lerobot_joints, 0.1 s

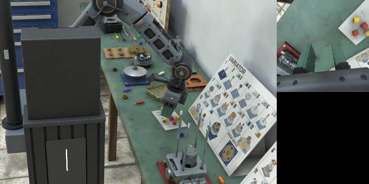R joints 112 28 107 2 56 6, -89 -377 127, 9 17 -98, 87 -49 0, 36. Torso joints 483. Base. Camera -1316 40 946, 84 -21 -50, -21 -98 6
{"j1.pos": 112.1, "j2.pos": 28.1, "j3.pos": 107.4, "j4.pos": 1.6, "j5.pos": 55.6, "j6.pos": 6.2, "grip.pos": 38, "t1.pos": 483.2, "forward.pos": 0.0, "left.pos": 0.0, "turn_left.pos": 0.0}

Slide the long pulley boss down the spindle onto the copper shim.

{"j1.pos": 115.0, "j2.pos": 31.2, "j3.pos": 104.4, "j4.pos": 2.9, "j5.pos": 52.3, "j6.pos": 17.4, "grip.pos": 38, "t1.pos": 483.2, "forward.pos": 0.1, "left.pos": 0.0, "turn_left.pos": 0.0}
